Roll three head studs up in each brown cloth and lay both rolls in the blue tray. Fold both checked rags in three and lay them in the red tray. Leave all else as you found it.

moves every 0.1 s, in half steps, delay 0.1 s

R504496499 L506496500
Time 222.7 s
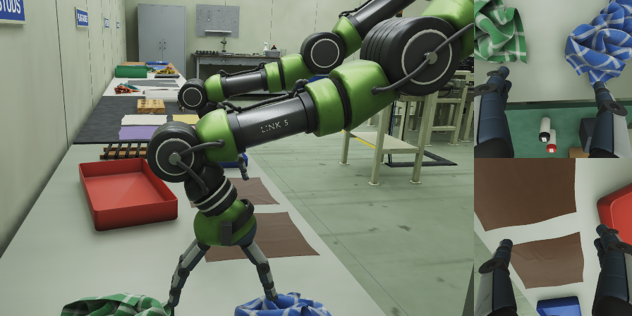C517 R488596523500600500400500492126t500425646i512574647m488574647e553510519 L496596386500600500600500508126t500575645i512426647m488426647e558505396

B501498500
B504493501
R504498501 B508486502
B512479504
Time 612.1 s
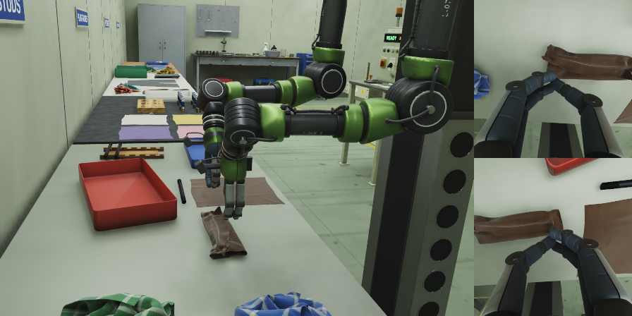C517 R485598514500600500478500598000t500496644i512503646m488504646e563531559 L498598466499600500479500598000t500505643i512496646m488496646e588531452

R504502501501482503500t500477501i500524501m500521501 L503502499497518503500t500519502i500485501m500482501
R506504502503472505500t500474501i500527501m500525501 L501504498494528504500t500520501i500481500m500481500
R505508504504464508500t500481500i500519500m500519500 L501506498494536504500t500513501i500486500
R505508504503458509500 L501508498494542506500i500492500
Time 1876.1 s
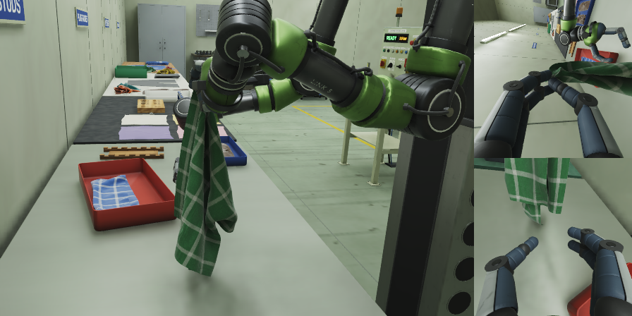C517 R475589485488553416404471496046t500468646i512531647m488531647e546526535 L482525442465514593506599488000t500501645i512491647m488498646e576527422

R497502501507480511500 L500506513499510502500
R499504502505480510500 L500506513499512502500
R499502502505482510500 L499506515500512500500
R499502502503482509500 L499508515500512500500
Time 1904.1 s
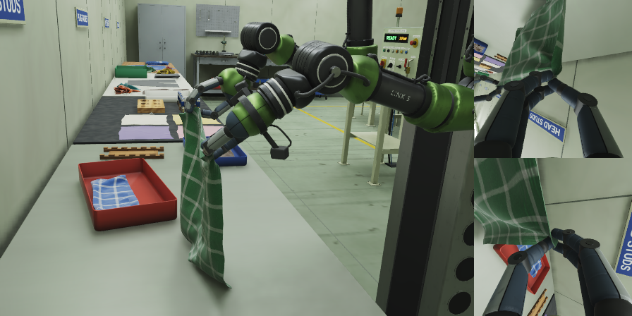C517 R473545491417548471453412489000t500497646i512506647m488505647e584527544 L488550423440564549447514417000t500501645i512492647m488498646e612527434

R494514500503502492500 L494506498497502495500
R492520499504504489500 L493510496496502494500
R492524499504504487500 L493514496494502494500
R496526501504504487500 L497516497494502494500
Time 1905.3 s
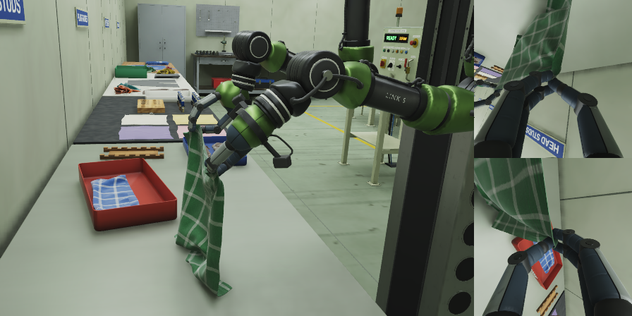C517 R476557493425562477439422486000t500497645i512506647m488505647e581528543 L491559424446573543449512415000t500501645i512492647m488498646e614527433

R541538509502500488500 L541536509492498491500
R545540511502500486500 L547538511492498491500
R549542510502500486500 L551540511494498492500
R553544511502500486500 L555542512494498492500
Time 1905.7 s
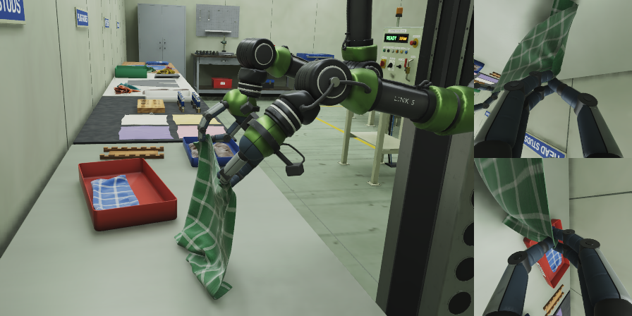C517 R482563494429567477435426486000t500497645i512506647m488505647e584527544 L497564425449577539451511414000t500501645i512492647m488498646e618526433

R555546512502500486500 L555544512494498494500
R555546512502500486500 L554546514492498493500
R557548512502500486500 L557548512492498491500
R557550512503500484500 L557546512492498491500
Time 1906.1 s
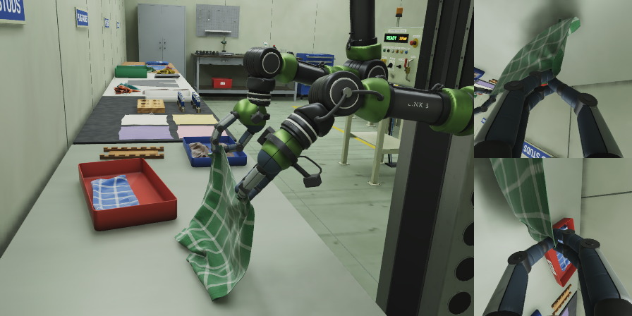C517 R491571496435573478429432485000t500497645i512506647m488505647e589526548 L506572427452580536452510413000t500501645i512492647m488498646e627523433

R557552512503500484500 L557548512493498489500
R557552512503500484500 L559550513493498489500
R557552512503500484500 L559550513493498489500
R559552513504500482500 L559552513492498491500
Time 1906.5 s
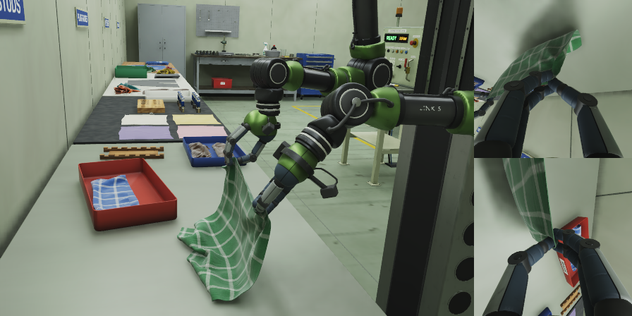C517 R499578497440578480424437484000t500498645i512506647m488505647e592525550 L514579428456584533454510412000t500501645i512492647m488498646e631521432

R559550513504500482500 L559548513492498491500
R559550513504500482500 L559548513492498491500
R558548515503500484500 L559546513492498491500
R557546512503498484500 L559546513493496489500
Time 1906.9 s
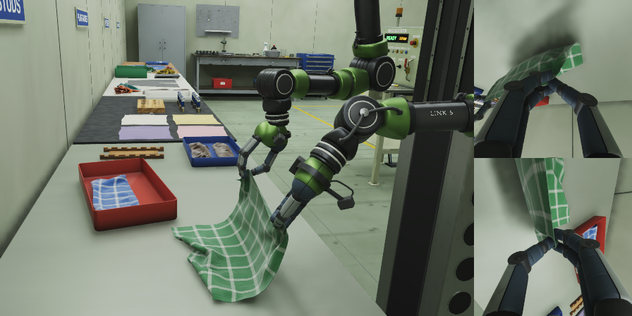C517 R508586500448583481418445483000t500498645i512506647m488505647e595524553 L523586430460587529455508411000t500501645i512492647m488498646e637519429

R557544512503498484500 L558544515495496490500
R557542512503500484500 L556544514495496490500
R553538513503500484500 L553538513494496492500
R549534512503500484500 L547534509492498491500
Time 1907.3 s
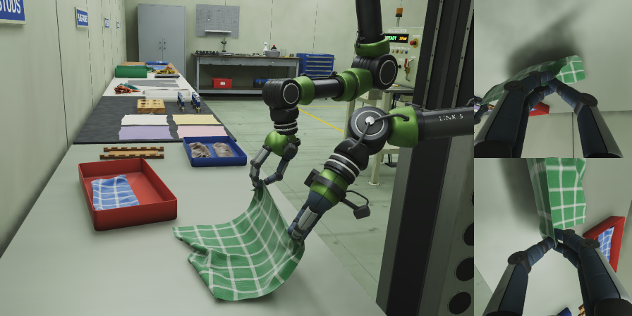C517 R517593501455587483414452481000t500498645i512506647m488505647e597523555 L532593433464590525457508410000t500501645i512492647m488498646e641517423

R543530510504500487500 L543530510494498492500
R539528509504500489500 L539528509494498494500
R535526507503500491500 L535526509496496494500
R531522508501500492500 L533524509496496494500
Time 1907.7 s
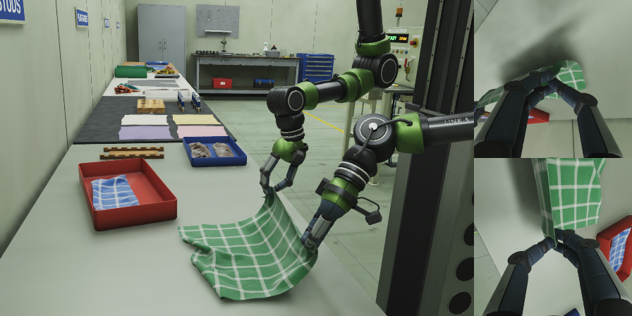C517 R524598503461591485411458480000t500498645i512506647m488505647e598522557 L539598434467592522459506409000t500501645i512492647m488498646e642515416

R527520507501500492500 L529520508496496494500
R525516506501500492500 L525516506496498494500
R520514504 L520512504496498494500
R514508502502500494500 L514510502
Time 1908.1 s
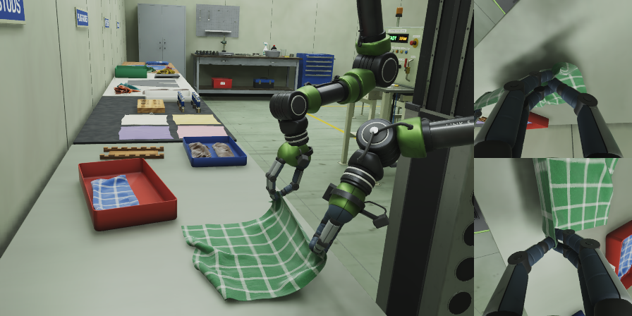C517 R529602504465593485409463480000t500498645i512506647m488505647e599521558 L544602435469593519461505408000t500501645i512492647m488498646e640515409

R508506503
R504502501 L504502501
L502500501
hold
hold
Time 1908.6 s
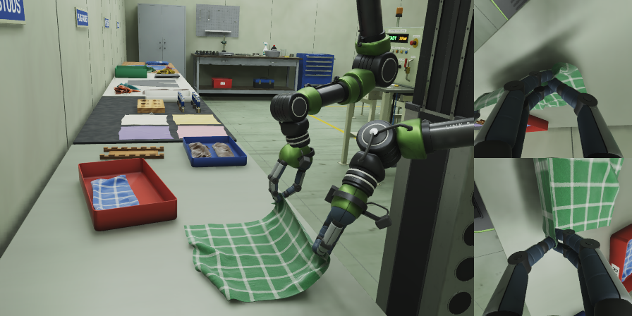C517 R530602504467593486409464480000t500498645i512506647m488505647e599522558 L545603435470594518462505408000t500501645i512492647m488498646e639515408

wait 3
R497500501 L498500499
hold
hold
R500500500
hold
hold
R494494498499500502500 L494494498
R486488498498500506500 L487488496501502503500
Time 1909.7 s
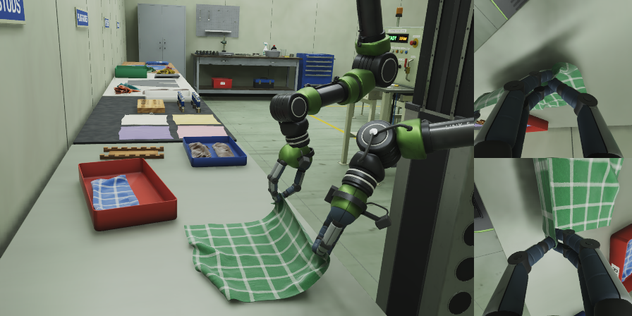C517 R529602504467593486409464480000t500498645i512506647m488505647e599522558 L544603435470594518461505408000t500501645i512492647m488498646e639515408

R473478493497500509500 L473476493503502505500
R463470492496500511500 L463468490506502508500
R457462490496500513500 L458462488506502508500
R455460489498500514500 L454460487508504509500
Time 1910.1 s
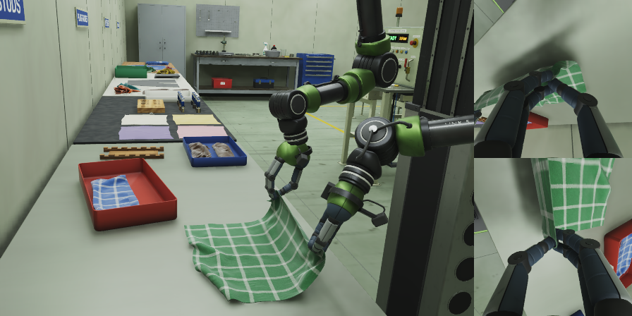C517 R526600503463592485410460481000t500498645i512506647m488505647e599522558 L541600434468593519461506408000t500501645i512492647m488498646e641515412

R454458487497500516500 L452458486506504508500
R452458486497500516500 L450458486507504511500
R451456488497500516500 L450456486505504510500
R451456488497500516500 L451456484507504511500
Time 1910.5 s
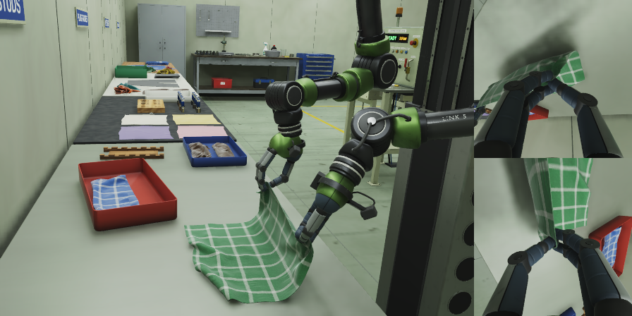C517 R518593501455588483414452481000t500498645i512506647m488505647e597523556 L533593432464590524458507409000t500501645i512492647m488498646e641516422

R451454488497500516500 L451454484505504510500
R450454486495500515500 L451452484507504511500
R449452487496500518500 L448452485507504511500
R449452487496500518500 L448450485507502511500
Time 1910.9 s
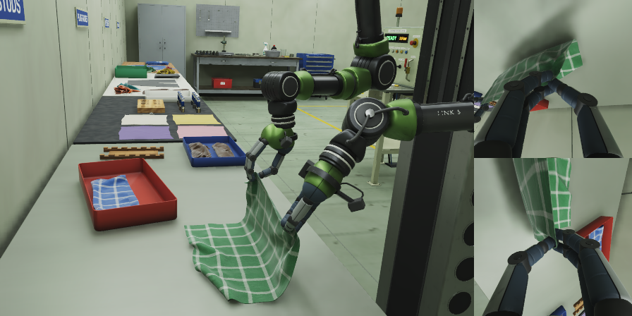C517 R511587499449584482418446482000t500498645i512506647m488505647e596523554 L526587430461588527456508410000t500501645i512492647m488498646e640517427

R447450487496500518500 L448450485507502511500
R446448486496500518500 L446446484507502511500
R446446484496500518500 L446446484509504511500
R446446484496500518500 L444444484509504511500
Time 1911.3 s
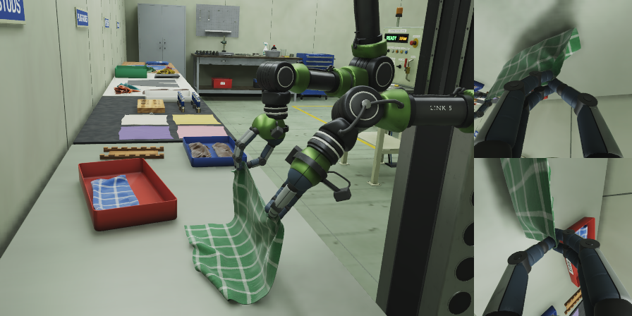C517 R502579497441578480423438483000t500498645i512506647m488505647e594524552 L518579428456584531455509411000t500501645i512492647m488498646e636520432

R446444486496500520500 L444444484509504511500
R446444486496500520500 L444444484509504511500
R446446486496500520500 L446446484509504511500
R447446487496500518500 L446444484509502511500
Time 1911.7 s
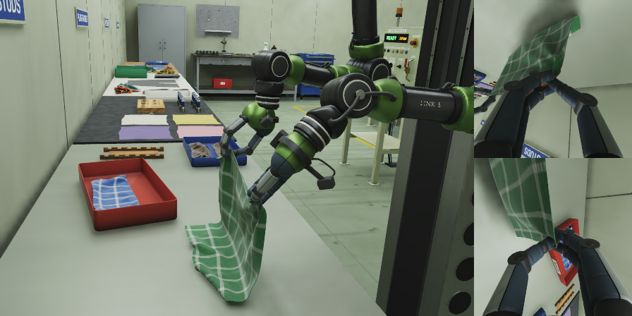C517 R494570495434572478430431485000t500497645i512506647m488505647e591525550 L509570426452580536452511413000t500501645i512492647m488498646e629522435

R449448487496500518500 L448446485507502511500
R451450488496500518500 L450448486507502511500
R454452487497500516500 L454452487508504509500
R456452487498500514500 L456454487508504509500
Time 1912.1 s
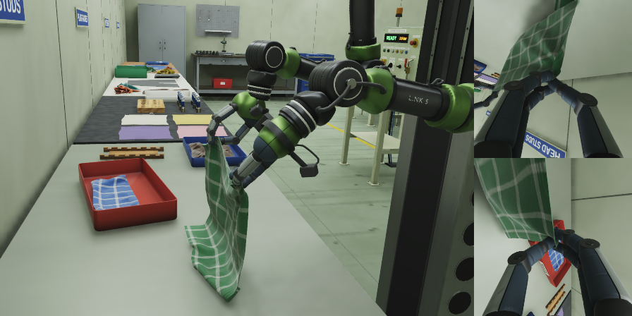C517 R485562493428565477436424486000t500497645i512506647m488505647e587527547 L500562423448575540450512414000t500501645i512492647m488498646e622525435

R458452488498500514500 L458454488506504508500
R458454488496500513500 L458454488506504508500
R459456489496500511500 L459454489506504508500
R461456489496500511500 L459456489506504508500
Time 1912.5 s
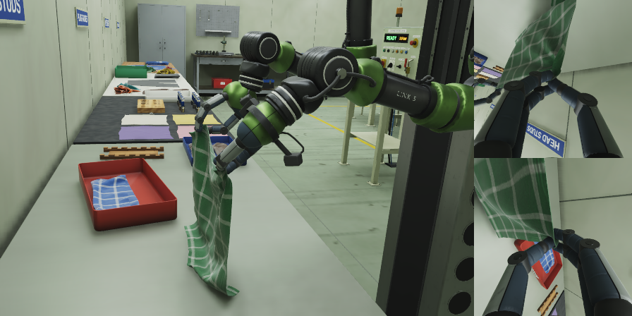C517 R478555491423559476442419487000t500497645i512506647m488505647e583528545 L493555421446571544448513416000t500501645i512492647m488498646e615527435

R461456489498500512500 L462458487506504508500
R463458490498500512500 L462458487506502508500
R463460490498500512500 L463458490506504508500
R465460491498500512500 L465460491506504506500
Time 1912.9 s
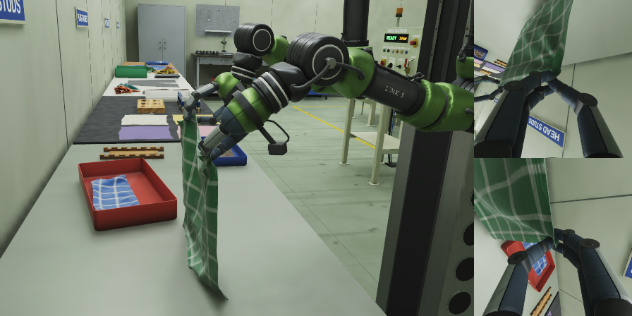C517 R471548489420554475447416488000t500497645i512506647m488505647e579528542 L486548419444568547446513417000t500501645i512492647m488498646e608528433

R467460491498500512500 L465460491506504508500
R469462492498500512500 L468462489506502508500
R473468493496500511500 L473468491506502506500
R478474495 L481474494504502506500
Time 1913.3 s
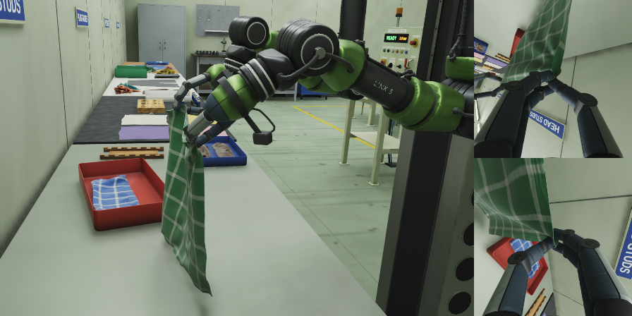C517 R466542487417549474452413489000t500497645i512506647m488505647e575529540 L481542418442564551444513419000t500501645i512492647m488498646e601529431

R489484496498500506500 L489482496
hold
hold
hold
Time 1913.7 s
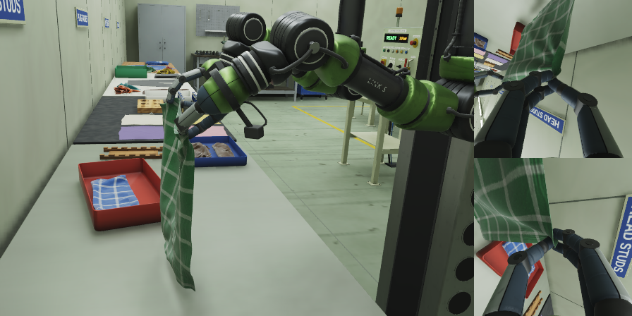C517 R463539486415545474455411490000t500497645i512506647m488505647e573529539 L478539417441562552443514419000t500501645i512492647m488498646e598529430

hold
hold
hold
hold
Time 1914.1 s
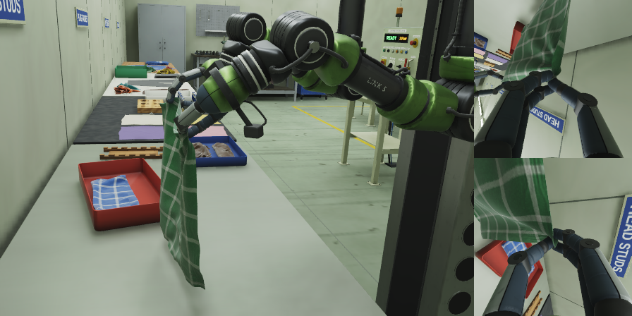C517 R463539486415545474456411490000t500497645i512506647m488505647e573529539 L478539417441561552443514419000t500501645i512492647m488498646e598529430

hold
hold
hold
hold
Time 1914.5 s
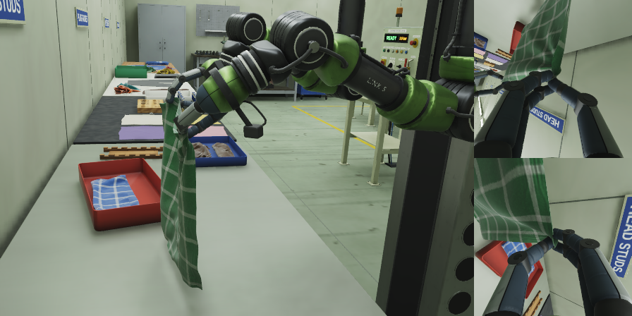C517 R463539486415545474456411490000t500497645i512506647m488505647e573529539 L478539417441561552443514419000t500501645i512492647m488498646e598529430

hold
hold
hold
hold
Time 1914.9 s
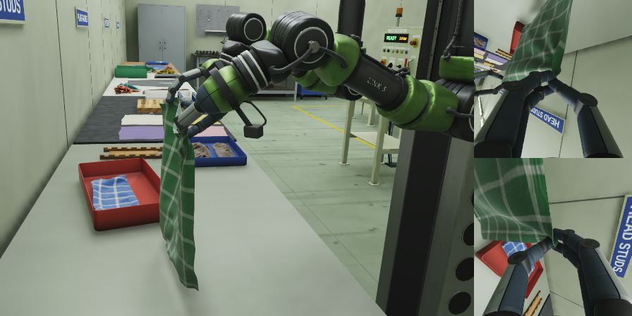C517 R463539486415545474456411490000t500497645i512506647m488505647e573529539 L478539417441561552443514419000t500501645i512492647m488498646e598529430

hold
hold
hold
R504498501 L504498501
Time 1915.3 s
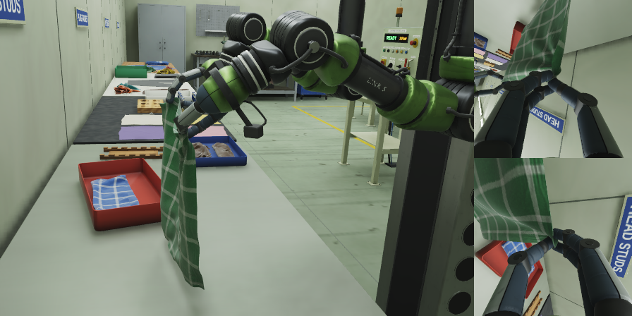C517 R463539486415545474456411490000t500497645i512506647m488505647e573529539 L478539417441561552443514419000t500501645i512492647m488498646e598529430

hold
hold
hold
hold
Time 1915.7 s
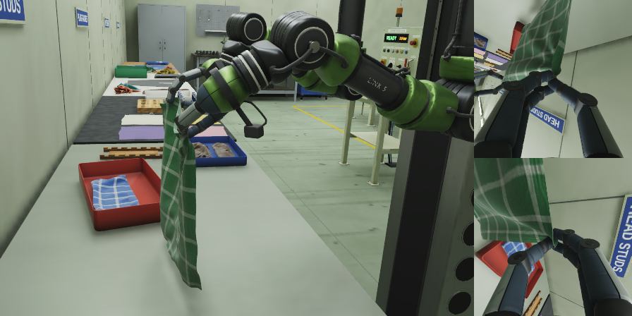C517 R463539486415545474456411490000t500497645i512506647m488505647e573529539 L478539417441561552443514419000t500501645i512492647m488498646e598529430

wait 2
R499502502 L500500500
R496508501501500498500 L496504499
R492514499501500496500 L492506499
R490518499 L490510499499500497500
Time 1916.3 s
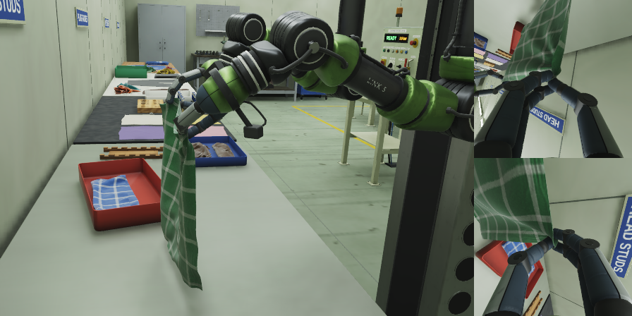C517 R463539486415546474455411490000t500497645i512506647m488505647e573529539 L478539417441561552443514419000t500501645i512492647m488498646e598529430

R490520499501500496500 L490512499
R492522499501502496500 L492514497
R494522500502502494500 L494514498
R497520501502500494500 L498514499499502497500
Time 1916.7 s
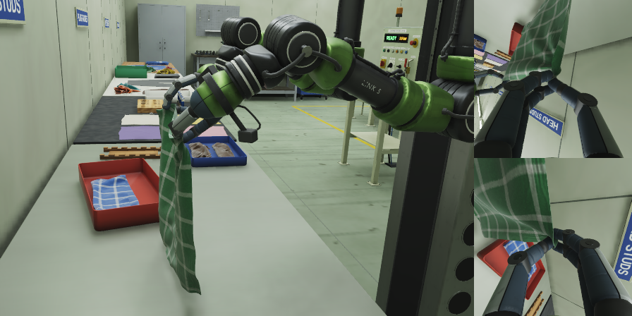C517 R461543486416548474453412490000t500497645i512506647m488505647e571529538 L476541416442562552443514419000t500501645i512492647m488498646e596529430

R500520500502500494500 L500512500
R500518500502500494500 L500512500
R504518501 L504512501499500497500
R508516503499500496500 L508512503497498497500
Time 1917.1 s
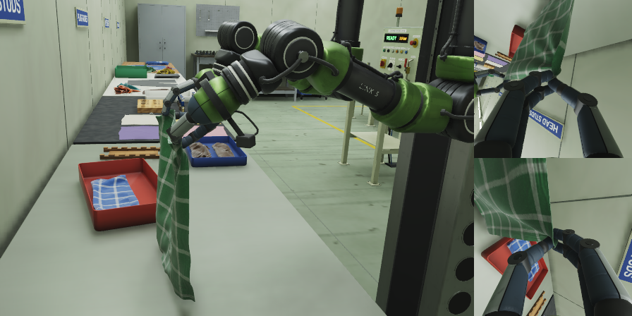C517 R460546486418551475450414489000t500497645i512506647m488505647e570529537 L475543416443563552442514420000t500501645i512492647m488498646e596529429

R520516504499500496500 L520512504497496497500
R529514508499500496500 L531512508496496499500
R539514509501500496500 L541514509496494499500
R545514511501500496500 L544512513496494499500
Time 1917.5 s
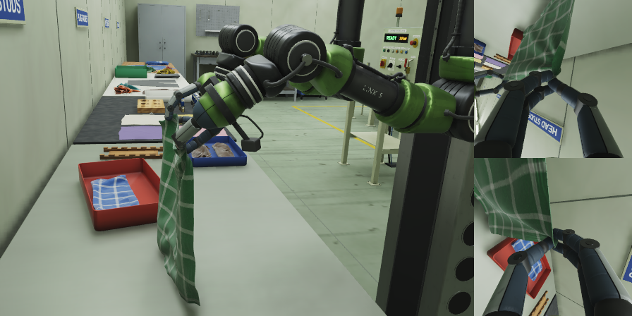C517 R463549486419553475448415489000t500497645i512506647m488505647e572529538 L478546417443565550444514418000t500501645i512492647m488498646e598529430

R547514511502500494500 L545514511495494496500
R546514509502500494500 L545514511495496496500
R544516508502500494500 L543516510495496496500
R544516508502500494500 L545516511495496496500
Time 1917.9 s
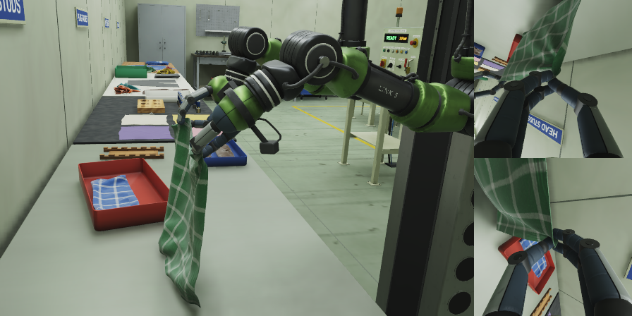C517 R470551488420555475446417488000t500497645i512506647m488505647e576529540 L485548418442567547446513416000t500501645i512492647m488498646e605528432

R545518511500500494500 L545516511495496496500
R547520511501500492500 L547518511496496494500
R549522512501500492500 L549520512496496494500
R547524511503500491500 L549524512496496494500
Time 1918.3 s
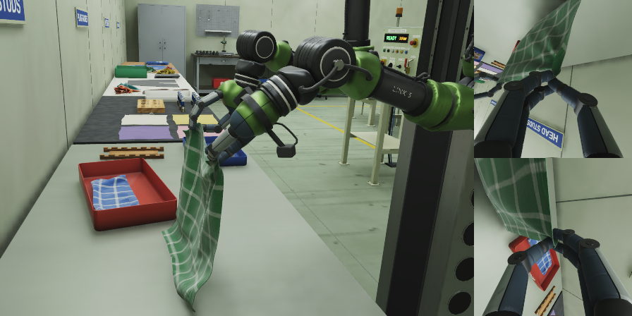C517 R476554489422558476443419488000t500497645i512506647m488505647e581528543 L491551420443570544449512415000t500501645i512492647m488498646e612527434

R549526512503500491500 L549528512494496494500
R547528509502500488500 L549530512494496494500
R549532510502500488500 L549534512494496494500
R549534510502500488500 L551536513494496494500
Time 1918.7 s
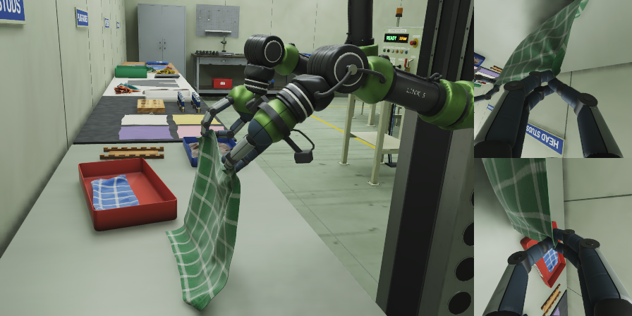C517 R484559491426563477438423487000t500497645i512506647m488505647e586527547 L499556422445573540451511413000t500501645i512492647m488498646e622525436

R553538513504500489500 L553538513494498494500
R553538513502500488500 L553540513496498494500
R553540513502500488500 L554542514494498492500
R555540512502500488500 L555542512494496492500
